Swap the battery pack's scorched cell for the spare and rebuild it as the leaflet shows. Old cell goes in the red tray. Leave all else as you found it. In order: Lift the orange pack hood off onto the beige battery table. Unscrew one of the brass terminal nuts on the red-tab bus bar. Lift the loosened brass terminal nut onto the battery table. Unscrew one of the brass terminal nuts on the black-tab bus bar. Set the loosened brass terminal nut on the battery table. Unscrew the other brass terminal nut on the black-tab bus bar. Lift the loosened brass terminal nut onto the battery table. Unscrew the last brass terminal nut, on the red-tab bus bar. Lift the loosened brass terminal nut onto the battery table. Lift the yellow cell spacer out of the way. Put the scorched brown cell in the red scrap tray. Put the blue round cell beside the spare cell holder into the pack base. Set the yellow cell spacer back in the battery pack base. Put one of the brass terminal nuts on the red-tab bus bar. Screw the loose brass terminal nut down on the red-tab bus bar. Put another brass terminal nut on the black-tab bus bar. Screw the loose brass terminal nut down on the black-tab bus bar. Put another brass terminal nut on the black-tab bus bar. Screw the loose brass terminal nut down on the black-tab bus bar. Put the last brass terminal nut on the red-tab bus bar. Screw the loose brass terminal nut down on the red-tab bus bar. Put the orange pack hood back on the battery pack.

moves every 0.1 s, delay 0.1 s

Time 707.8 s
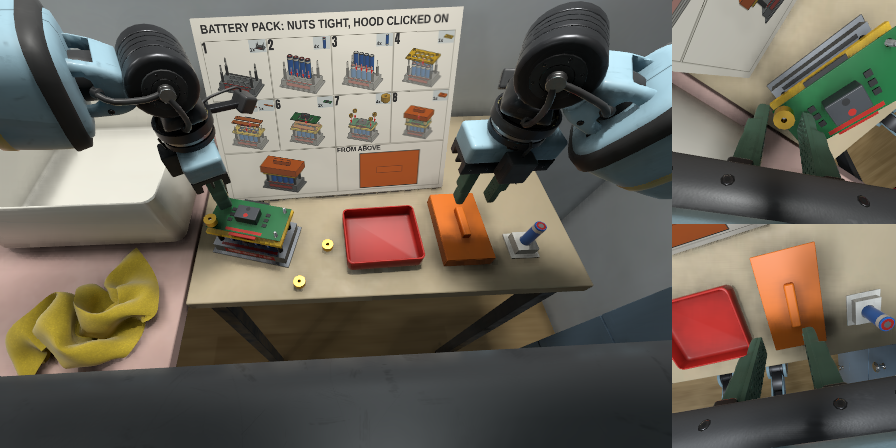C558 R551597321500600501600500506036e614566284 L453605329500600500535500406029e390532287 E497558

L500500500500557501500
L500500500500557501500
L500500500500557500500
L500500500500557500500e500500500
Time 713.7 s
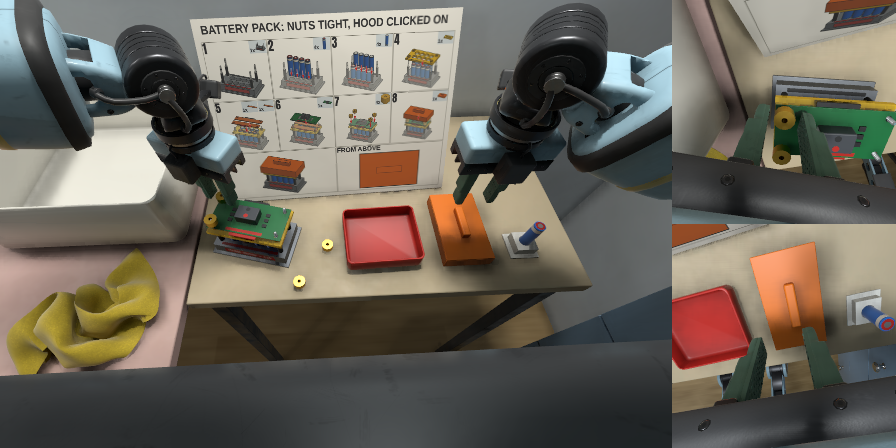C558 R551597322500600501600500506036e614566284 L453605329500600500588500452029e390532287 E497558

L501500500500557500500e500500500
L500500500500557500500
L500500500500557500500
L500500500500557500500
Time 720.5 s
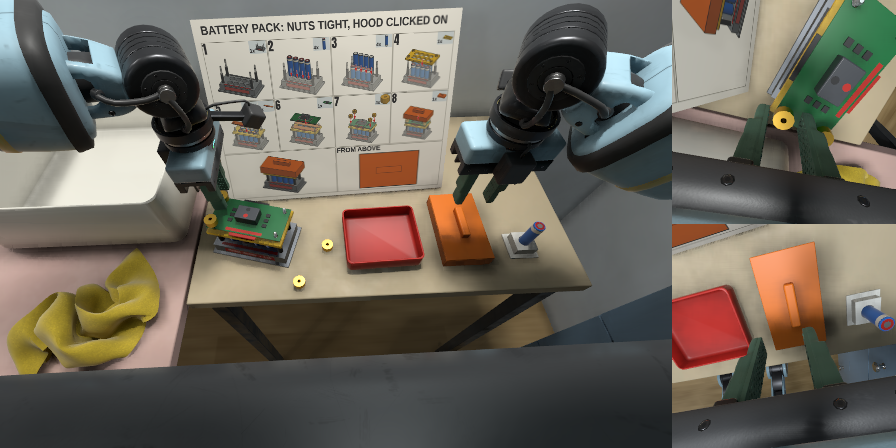C558 R551597322500600501600500506036e614566284 L453605329500600500497500400029e389534287 E497558

L500499500500557501500
L500500500500557500500
L500500501500557500500e500500500
L500501500500557501500
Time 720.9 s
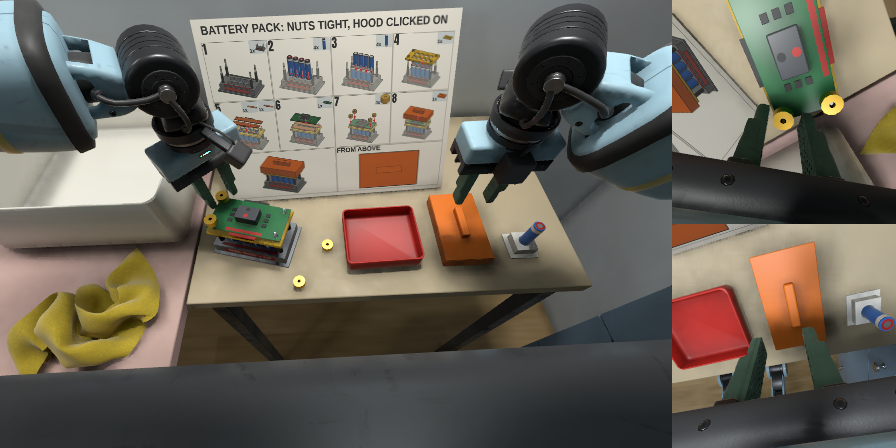C558 R551597322500600501600500506036e614566284 L453605329500600500422500438029e389534287 E497558

L500500500500558501500
L500500500500558500500
L500500500500557500500e500499500
L500500500500555501484
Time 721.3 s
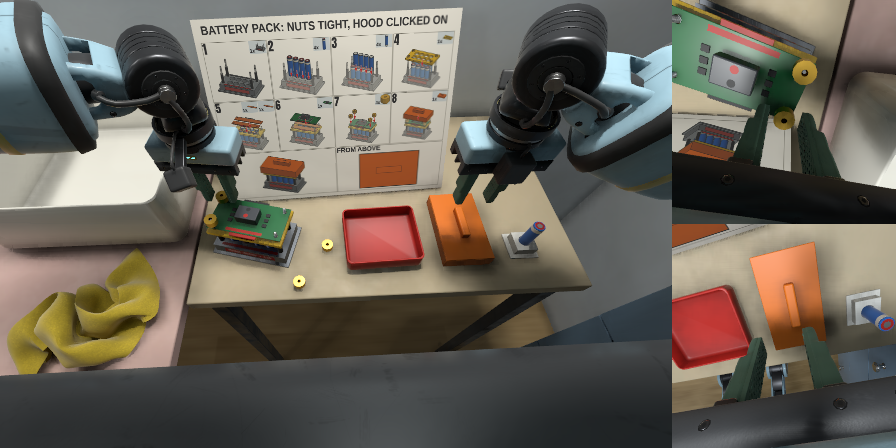C558 R551597322500600501600500506036e614566284 L453605329500600500402500519029e389535287 E497558

L500500500500537501500
L500500500500511500500
L500500500500481500500
L500500500500457500500
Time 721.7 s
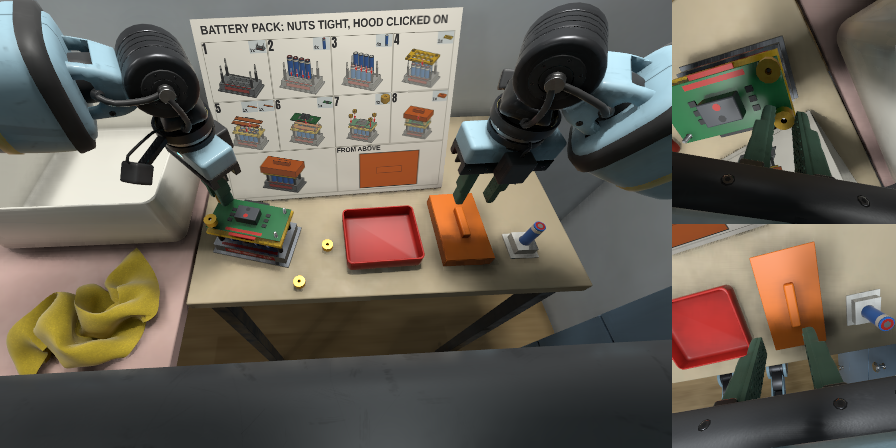C558 R551597322500600501600500506036e614566284 L453605329500600500425500566018e389535287 E497558

L500500500500446499493e499497499
L500500500500443499504
L500500500500443499500
L500500500500443499500e500498500
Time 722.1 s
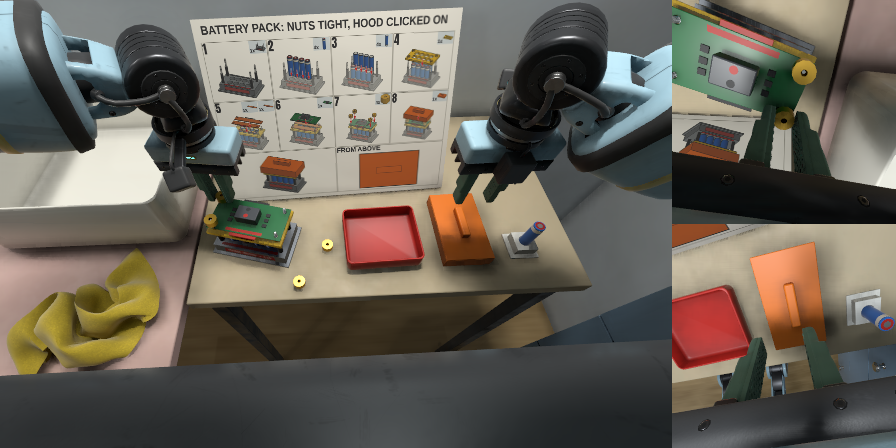C558 R551597322500600501600500506036e614566284 L453605329500600500400500498018e389534287 E497558

L500500500500443499500
L500500500500443499500
L500500500500443499500e499498499
L500500500500443499500
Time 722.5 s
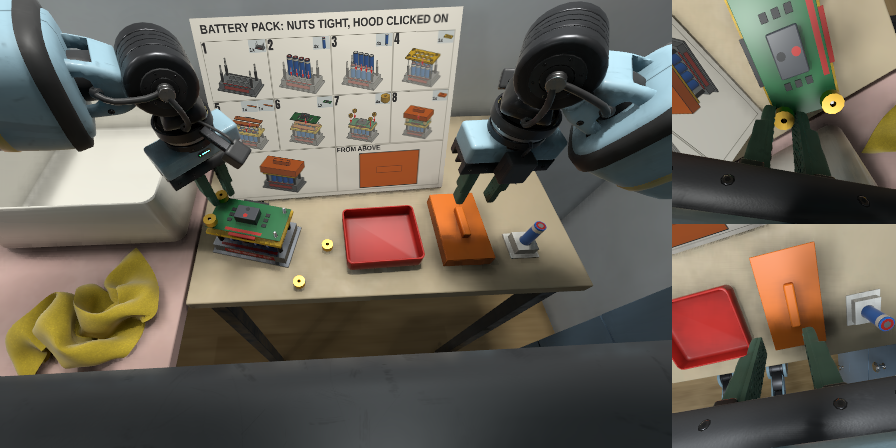C558 R551597321500600501600500506036e614566284 L453605329500600500436500423018e389533287 E497558

L500500500500443500500
L500500500500443500500e502497501
L500500500500443500500
L500500500500443500500
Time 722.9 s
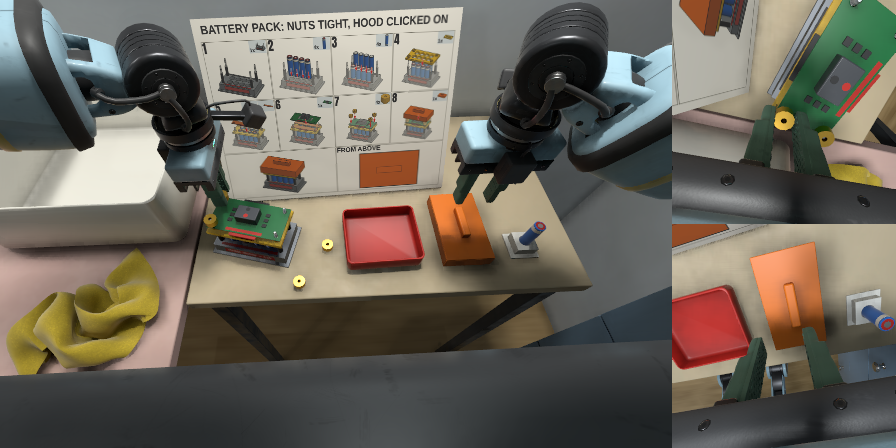C558 R551597322500600501600500506036e614566284 L453605329500600500516500401018e390533287 E497558

L500500499500443499500e499497499
L500500499500443499500
L500501499500443500500
L500501499500443500500e501496500
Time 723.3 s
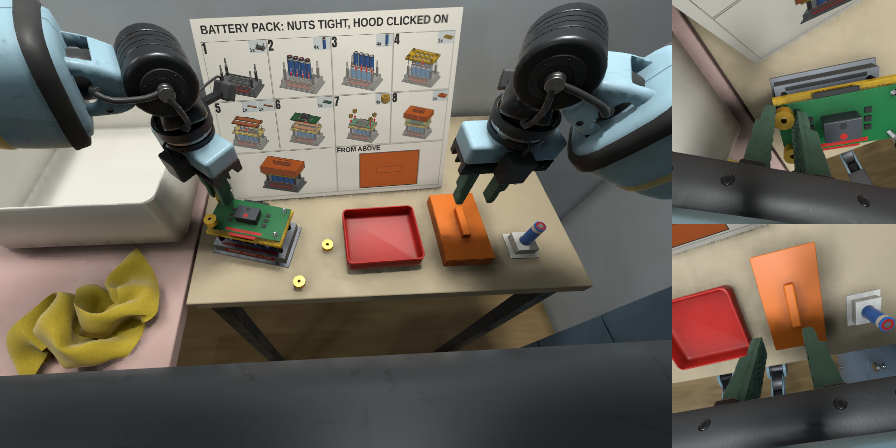C558 R551597321500600501600500506036e614566284 L453605329500600500585500448018e390531287 E497558

L500501500500443499500
L500501500500443499500
L500501500500443500500
L500501500499443500500e501495500
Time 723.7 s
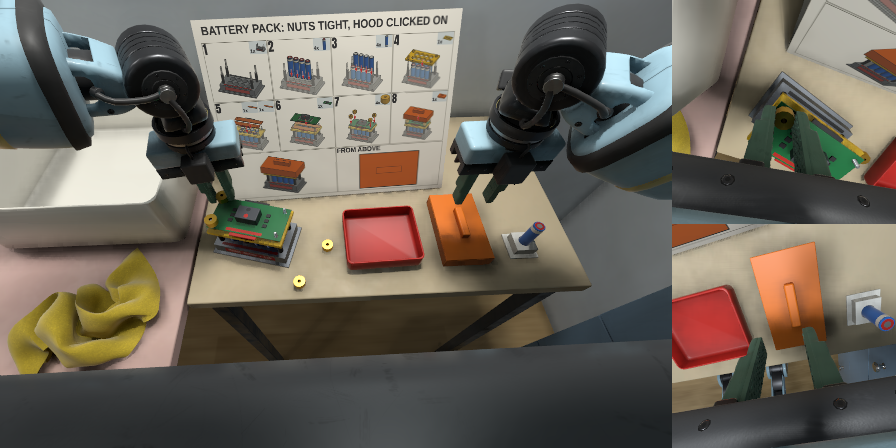C558 R551598322500600501600500506036e614566284 L453605329500600500595500531018e390531287 E497558

L500501500500442499500
L500501500500443499500
L500501499500443499500
L500501500500444500500
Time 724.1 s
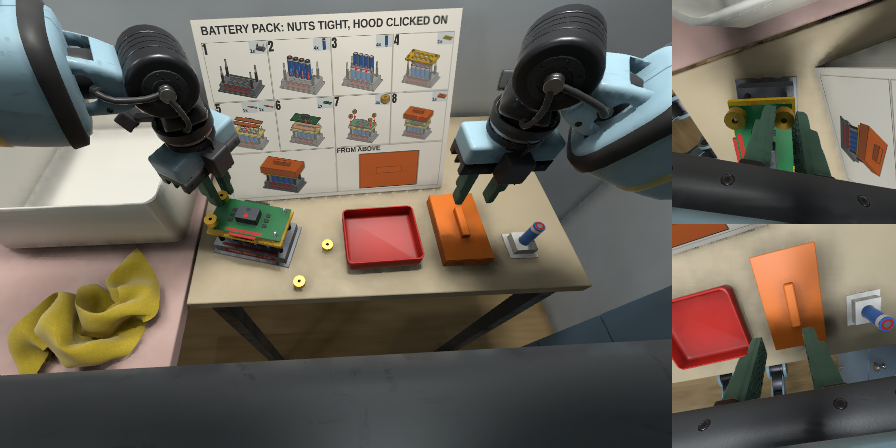C558 R551597322500600501600500506036e614566284 L453605329500600500539500592018e390530287 E497558

L500500500499462500500e502497501
L500498500499485500500
hold
hold
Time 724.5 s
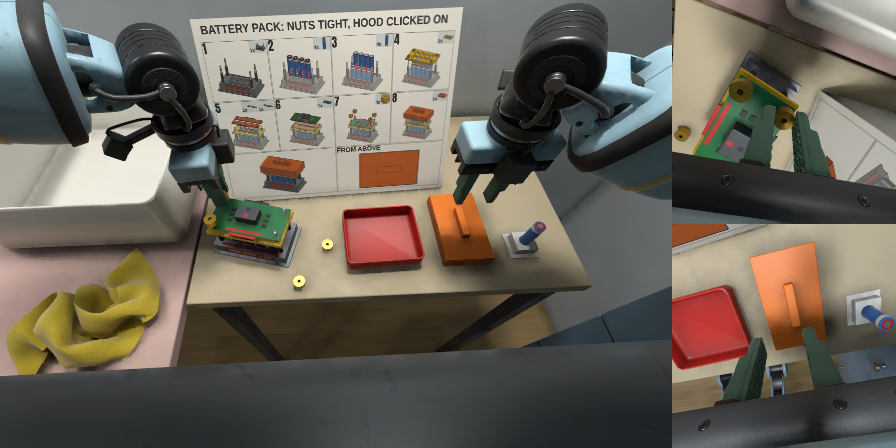C558 R551597322500600500600500506036e614566284 L453605329500600500484500599018e391528287 E497558

hold
L500494500
L501489500501502500500
L507487500501512500500
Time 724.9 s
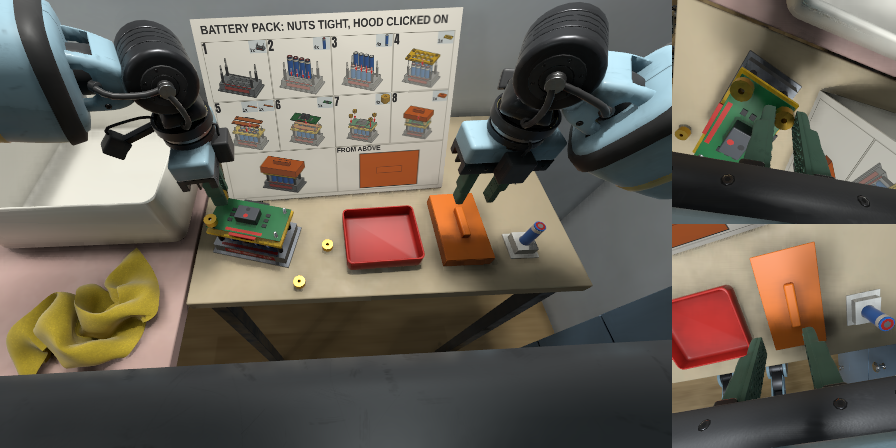C558 R551597322500600501600500506036e614566284 L453603329500600500484500599018e391528287 E497558

L514488499500523500500
L521493499499536500500
L527498500500546500500e518501511
L529500500500550501500e522499512
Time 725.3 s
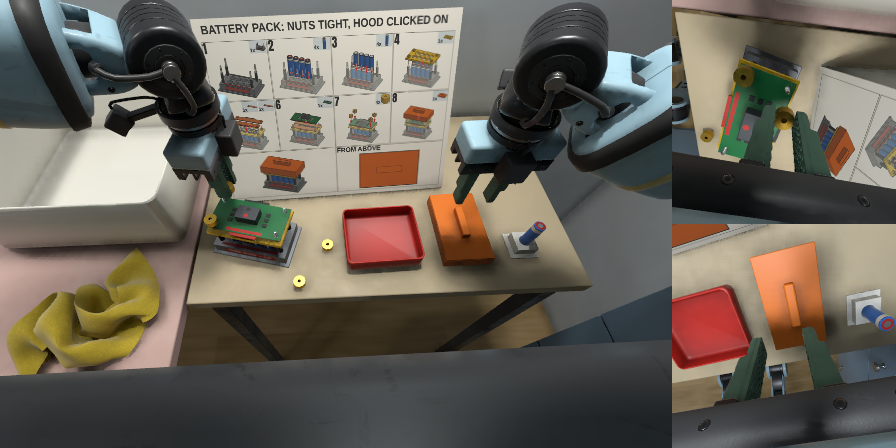C558 R551597322500600501600500506036e614566284 L459599329500600500517500598018e394527289 E497558

L530499500500551501500
L530500499500551500500
L529501499500551500500
L529500500501551500500
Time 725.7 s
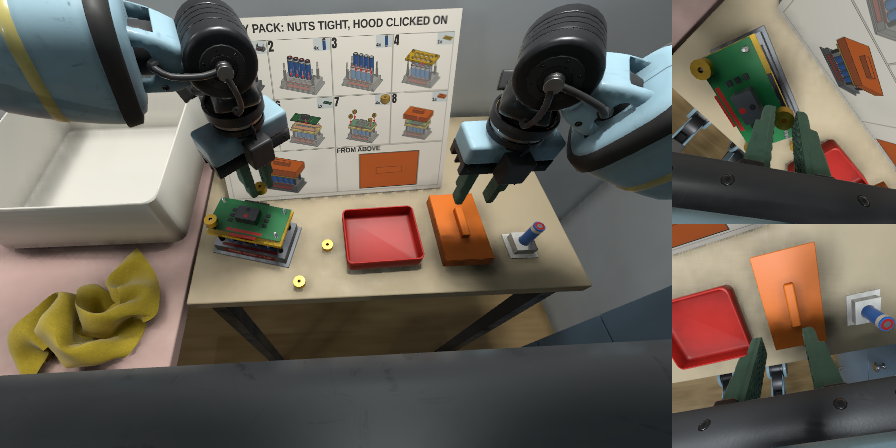C558 R551597322500600501600500506036e614566284 L471599328500600500581501559018e404528294 E497558

L529500499500551500500
L529500499500551500500e524502508
L529500500500551500500
L528501500500550500500
